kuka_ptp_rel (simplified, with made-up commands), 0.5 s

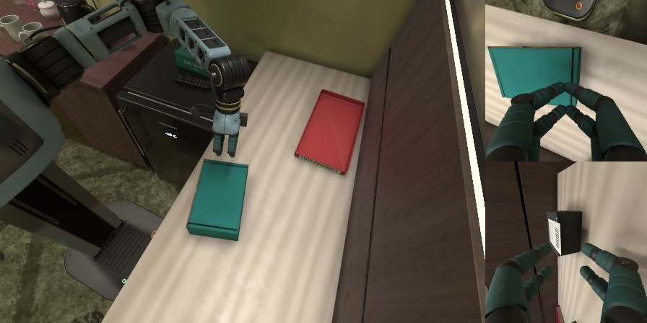R joints 72 81 -98 120 -8 -29 -87, 562 -290 955, 90 19 -38, -37 -8 -92, 40, tips 19 -27 131, 19 28 131, -19 28 131, -19 -28 131. L joints 123 71 -123 103 -71 77 135, 469 318 999, 7 -23 -97, -30 92 -24, 0, tips 19 5 131, 19 -8 130, -19 -7 130, -19 6 130. Torso joints 693. Base. Camera 652 -10 1534, -20 50 -84, 90 44 4

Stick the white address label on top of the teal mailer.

R: PTP_REL {A1 0.11, A2 -11.26, A3 1.17, A4 -13.64, A5 2.12, A6 2.51, A7 -0.58}
R: GRIP(8.0)
R: SET_thumb({thumb_x 0.0, thumb_y 7.4, thumb_z -2.5})
R: SET_index({index_x 0.0, index_y -11.1, index_z -3.3})
R: SET_middle({middle_x 0.0, middle_y -10.6, middle_z -3.3})
R: SET_ring({ring_x 0.0, ring_y 10.7, ring_z -3.3})
L: PTP_REL {A1 0.16, A2 0.26, A3 0.01, A4 0.34, A5 -0.13, A6 0.09, A7 0.14}
L: GRIP(0.5)
L: SET_ring({ring_x 0.0, ring_y 0.9, ring_z 0.7})
